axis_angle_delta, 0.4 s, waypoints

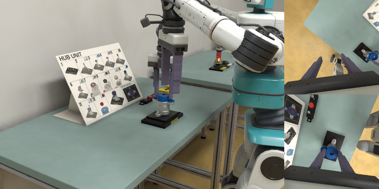R 408 78 109, 0 0 -100, -99 14 0, 51. L 337 368 239, 0 0 -100, 50 -86 0, 80. Base. Camera 182 1353 531, 23 -92 -31, -97 -25 2

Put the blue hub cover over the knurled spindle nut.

right position: 0.0 0.0 -0.1; rotation: 0.71 0.70 0.01 0.2; gripper: 6.6
left position: 0.0 0.0 0.0
base: 0.0 0.0 0.0
